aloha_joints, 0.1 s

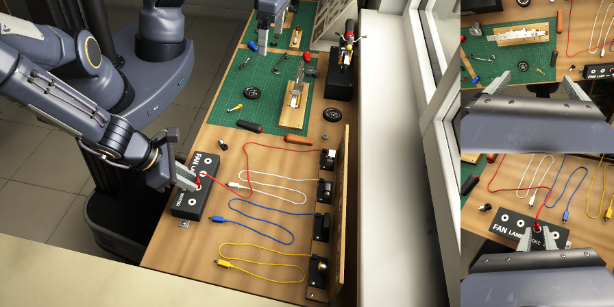R joints 66 33 36 134 -43 -5 -35, 383 -258 824, 51 37 -78, 57 -82 -2, 24. L joints -21 23 0 99 -20 67 31, 430 116 1008, 0 0 -100, 0 -100 0, 110. Torso joints 495. Base. Camera 686 -703 1486, -28 62 -73, 91 41 0
[-0.366, 0.399, 0.003, 1.735, -0.357, 1.164, 0.538, 1.00, 1.154, 0.578, 0.626, 2.340, -0.752, -0.093, -0.608, 0.21, 0.495, 0.000, 0.000, 0.000]

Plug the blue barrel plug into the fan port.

[-0.366, 0.398, 0.003, 1.735, -0.357, 1.164, 0.538, 1.00, 0.953, 0.421, 0.562, 2.306, -0.621, 0.119, -0.500, 0.21, 0.495, 0.000, 0.000, 0.000]
